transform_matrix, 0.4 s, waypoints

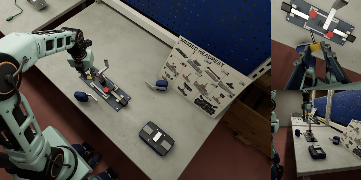R 384 229 1064, 0 0 -100, 64 -77 0, 31. Base. Camera 210 -247 1830, 33 30 -90, 68 -73 0
matrix: 0.766 0.643 -0.004 0.384 0.643 -0.766 0.001 0.229 -0.002 -0.004 -1.000 1.064; gripper: 0.031
base: 0.000 0.000 0.000

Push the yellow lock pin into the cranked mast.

matrix: 0.978 0.209 -0.003 0.369 0.209 -0.978 0.002 0.228 -0.003 -0.002 -1.000 0.989; gripper: 0.000
